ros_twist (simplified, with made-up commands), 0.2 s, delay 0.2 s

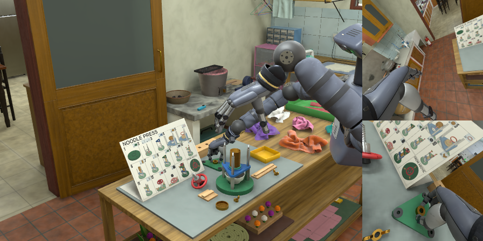R 635 -342 37, 4 -1 -100, 100 2 4, 13, tips 14 28 124, 15 66 125, 6 45 62, -10 43 56, -22 42 51. L 415 475 579, 0 0 -100, -100 0 0, 96, tips 15 12 123, 21 -106 124, 4 -106 125, -13 -107 122, -28 -104 102. Base. Camera 317 1412 978, 25 -89 -37, -97 -26 -3

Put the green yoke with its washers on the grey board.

right_twist: {linear: {x: 0.001, y: -0.002, z: -0.008}, angular: {x: 0.00, y: 0.00, z: 0.00}}
right_gripper: {position: 0.000}
right_thumb: {thumb_x: -0.006, thumb_y: -0.047, thumb_z: 0.010}
right_index: {index_x: -0.006, index_y: 0.046, index_z: 0.011}
right_middle: {middle_x: 0.000, middle_y: 0.000, middle_z: 0.000}
right_ring: {ring_x: 0.000, ring_y: 0.000, ring_z: 0.000}
right_little: {little_x: 0.000, little_y: 0.000, little_z: 0.000}
left_twist: {linear: {x: 0.000, y: 0.000, z: 0.000}, angular: {x: 0.00, y: 0.00, z: 0.00}}
left_gripper: {position: 0.096}
left_thumb: {thumb_x: 0.000, thumb_y: 0.000, thumb_z: 0.000}
left_index: {index_x: 0.000, index_y: 0.000, index_z: 0.000}
left_middle: {middle_x: 0.000, middle_y: 0.000, middle_z: 0.000}
left_ring: {ring_x: 0.000, ring_y: 0.000, ring_z: 0.000}
left_little: {little_x: 0.000, little_y: 0.000, little_z: 0.000}
cmd_vel: {linear: {x: 0.000, y: 0.000}, angular: {z: 0.00}}
